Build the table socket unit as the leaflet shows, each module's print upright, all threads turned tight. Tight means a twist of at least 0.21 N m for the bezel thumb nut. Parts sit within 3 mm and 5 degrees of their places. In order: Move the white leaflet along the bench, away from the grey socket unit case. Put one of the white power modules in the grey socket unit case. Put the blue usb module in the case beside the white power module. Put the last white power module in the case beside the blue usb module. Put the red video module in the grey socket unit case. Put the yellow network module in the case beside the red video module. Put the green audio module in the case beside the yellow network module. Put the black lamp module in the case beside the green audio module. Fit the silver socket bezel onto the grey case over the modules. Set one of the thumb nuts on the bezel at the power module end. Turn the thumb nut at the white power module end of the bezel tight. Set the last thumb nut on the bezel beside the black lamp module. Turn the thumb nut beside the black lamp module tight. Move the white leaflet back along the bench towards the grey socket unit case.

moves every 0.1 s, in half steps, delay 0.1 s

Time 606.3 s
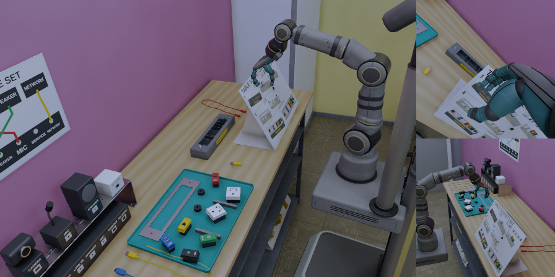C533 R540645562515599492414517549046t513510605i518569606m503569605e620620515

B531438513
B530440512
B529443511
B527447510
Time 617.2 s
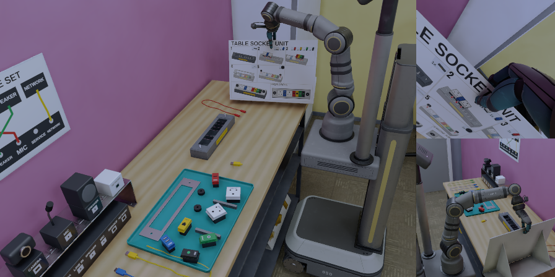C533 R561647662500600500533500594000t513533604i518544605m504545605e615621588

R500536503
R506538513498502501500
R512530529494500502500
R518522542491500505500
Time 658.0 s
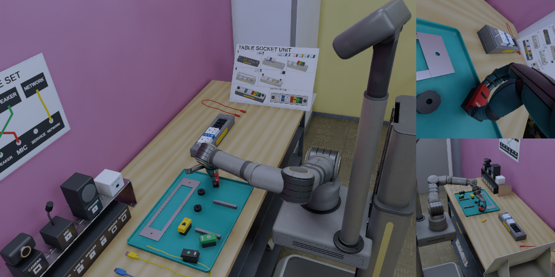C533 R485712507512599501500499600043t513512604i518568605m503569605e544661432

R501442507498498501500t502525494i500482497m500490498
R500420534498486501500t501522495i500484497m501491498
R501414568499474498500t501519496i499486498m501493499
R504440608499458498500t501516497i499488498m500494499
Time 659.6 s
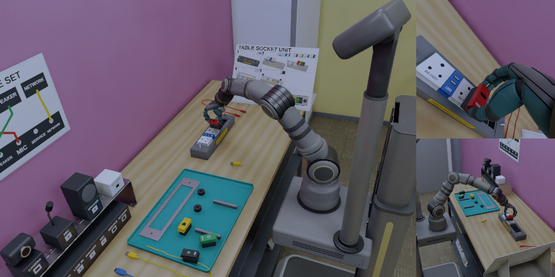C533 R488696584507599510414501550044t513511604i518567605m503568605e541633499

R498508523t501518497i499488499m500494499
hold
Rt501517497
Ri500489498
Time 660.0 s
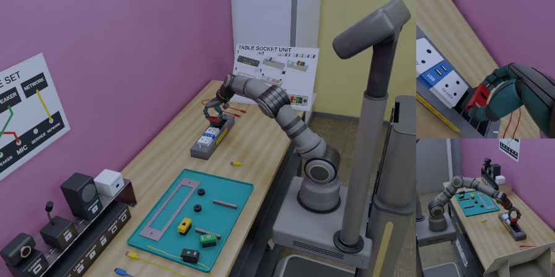C533 R488698590505599511409500542044t513511604i517567605m503568605e540637506

R500500500
hold
R500502500t501519497i500488498
R500506500
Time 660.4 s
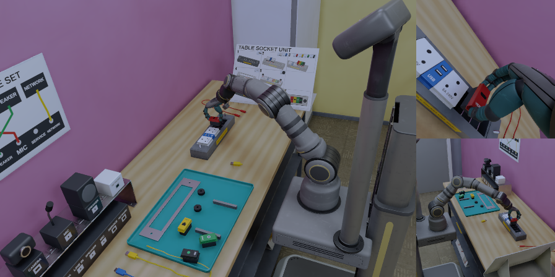C533 R488698590505599511409500542044t513511604i518567605m503568605e540637506

R497512500
R497518500
R498524501
R500526500
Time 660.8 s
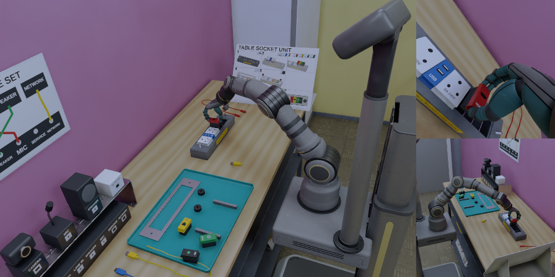C533 R487700590505599511409500542044t513511604i518567605m503568605e540637506

R500526500
R500526500
R500526500
R500524500
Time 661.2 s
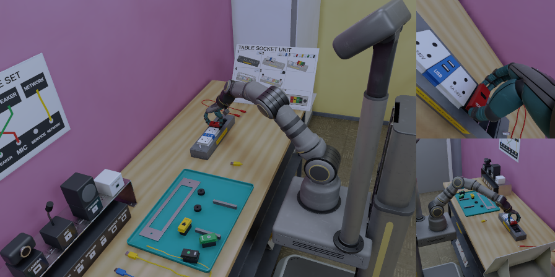C533 R487705590505599511409500542044t513511604i518567605m503568605e539638507

R500518500
hold
hold
Rt502517498i499490499m500495499
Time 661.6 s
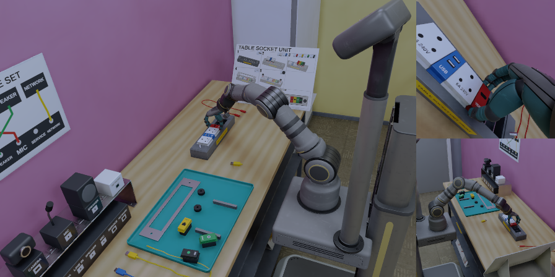C533 R487708590505599511409500542044t513511604i518567605m503568605e539639508

Rt501507500i500496500m500498500
Rt500499500i500501500m500501500
R500494500
R499474496500498500500t500499500i500502500m500502500
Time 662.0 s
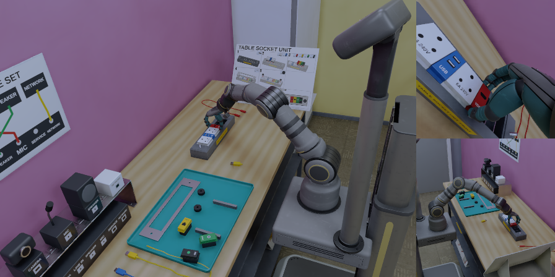C533 R487708590505599511409500542046t513510605i518568605m503568605e539639508

R496452483500494500500t500498500i500502500m500502500
R490450443497482500500t500495500i500504500m500505500
R480464398497468500500t500494500i500506500m500506500
R474482369497458500500
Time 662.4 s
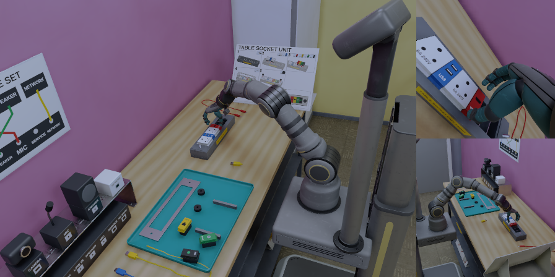C533 R487703588505599511408500540050t513508605i518570605m503570605e541636505

R471492360497454500500t500498500e540460449
R473498359494454500500e540468455
R472500358494454500500e538474462
R472502358494454500500e538478467
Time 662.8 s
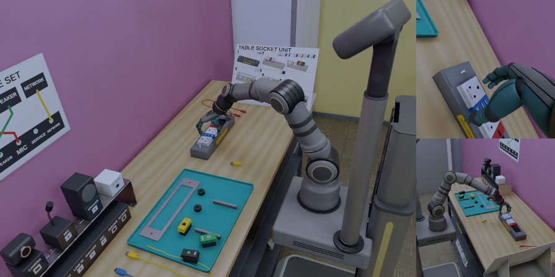C533 R482699561501599510401500511060t513503605i518575605m503576605e549628495

R473500359494454500500
R473500359494454500500
R471500360496454498500
R471500360496454498500
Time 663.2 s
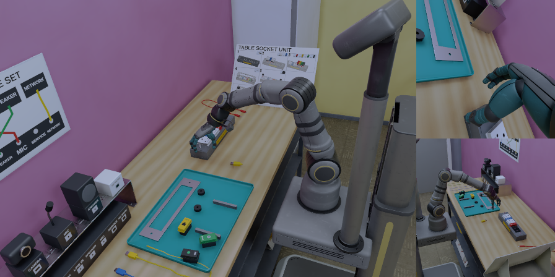C533 R476699534499600507402500481060t513503605i518575605m503576605e556624490

R471500360496454498500
R471500360496454498500
R470500359496456498500
R471500360496456498500
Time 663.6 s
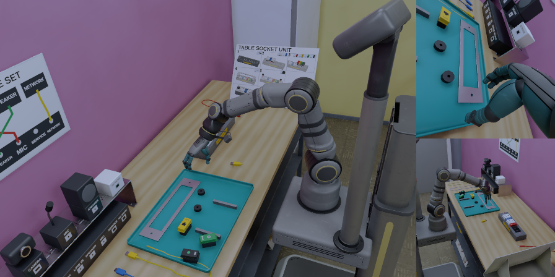C533 R471699507498600505412501453060t513503605i518575605m503576605e558623486

R471498360496456498500
R471500360496454498500
R471502360496454498500
R473506362496454498500e453522467
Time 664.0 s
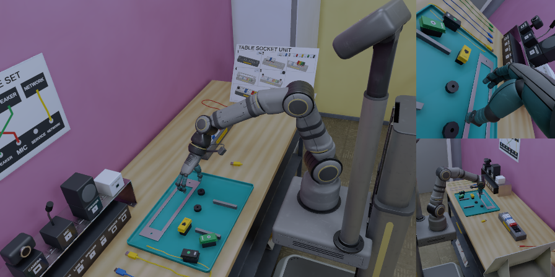C533 R466699480499600503429501429060t513503605i518575605m503576605e554624483

R474512369496458498500
R479522396497468497500
R486530432499478498500
R492524467
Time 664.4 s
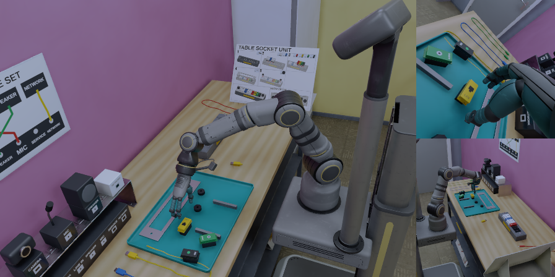C533 R461701458500600501449500414060t513503605i518575605m503576605e545629477

R498510489498496501500
hold
hold
hold
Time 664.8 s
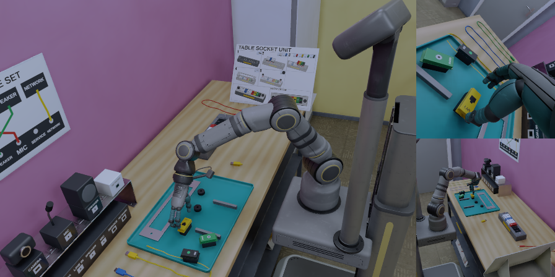C533 R460705451500600500455500410060t513503605i518575605m503576605e542630476

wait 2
R500516503
R503532503
R503540503
R501534504
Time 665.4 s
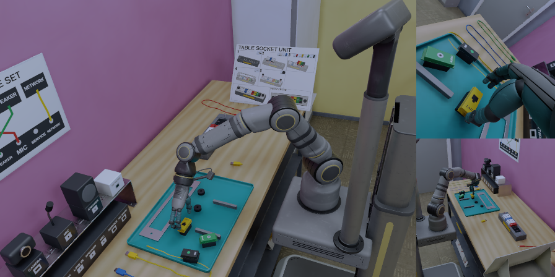C533 R460707451500600500455500411060t513503605i518575605m503576605e542631476

R500520503
hold
R501500502
hold
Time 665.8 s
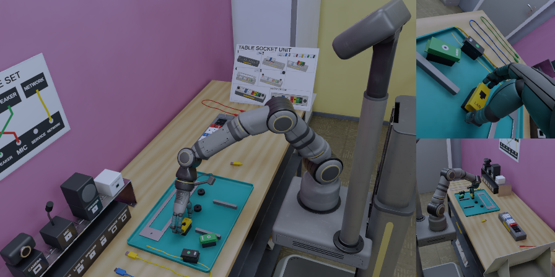C533 R460712452500600500455500411060t513503605i518575605m503576605e540632476

hold
Rt500503500i500497500m500497500
Rt500508500i500494500m500492500
Rt500510500m500490500
Rt500504500i500495500m500495500
Rt500499500i500495500
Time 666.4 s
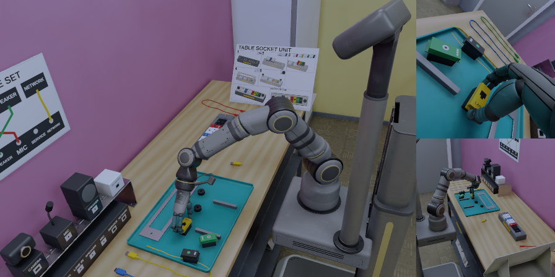C533 R460712452500600500455500411051t513507605i518571605m503571605e540632476

Rt500505500m500498500
Rt501518498i499490499m500494499
Rt502530494i499484498m501491498
R501494502t502530493i499482497m501490498
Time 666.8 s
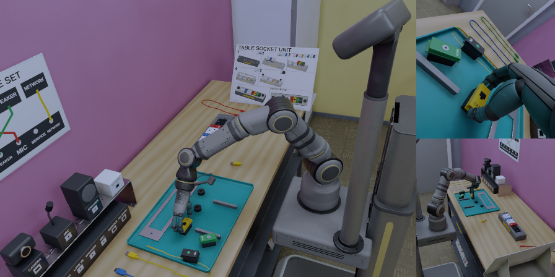C533 R460712452500600500455500411045t513510605i518568605m503568605e540632476

R500472500t502530492i500481496m501488497
R501446507t501527493i500482496
R506422532500510500500t501524494i500484497m500489497
R514416565499520498500t501521496i499487498m500490498
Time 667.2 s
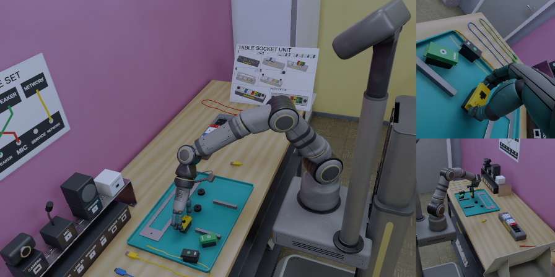C533 R460708452500600500455500411043t513512605i518567605m504568605e542631476

R521436601499530498500t501518497i499489499m500492499
R525466624500536500500t501516498i499491499
R529488637500542500500t501514498i500492499m500493499
R530498641500544500500t501512498i500493499m500494498
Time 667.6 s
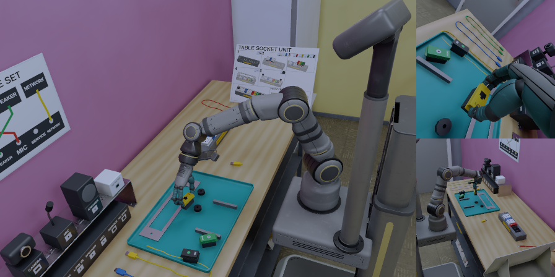C533 R464696468500600500441500419044t513511604i518567605m504568606e551626481

R530500641500542500500
R530500641500542500500t501515498i500491499m500493498
R530500641502542499500t501519497i500489498
R529498640502544499500t501522496i500487498m500491498
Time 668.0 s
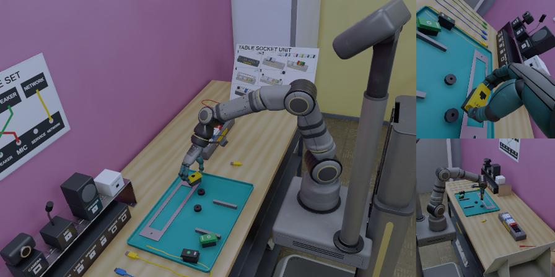C533 R469696494500600499421499439044t513510604i518567605m503567605e557623485

R529500640502542499500t501523496
R529500640500542500500i499488498
R529500640500542500500t501522496e480508517
R529498640500544500500
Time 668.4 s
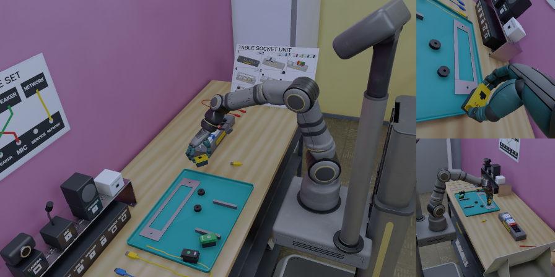C533 R475696520500600500407500463044t513511604i518567605m503567605e557623489

R529500640502544499500t501520497i500489499m500492499
R530500641502542499500
R529500640500542500500
R529500640501542502500t501518497i500489498
